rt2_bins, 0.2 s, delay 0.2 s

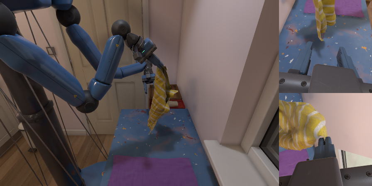R 540 37 1290, 70 18 -70, 71 0 71, 2. L 498 259 1034, 9 -84 -54, -99 0 -17, 54. Base. Camera 494 -612 1504, -7 87 -48, 100 6 -5

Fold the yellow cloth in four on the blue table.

0 128 128 128 128 128 128 247 129 128 114 121 136 128 121 128 128 128
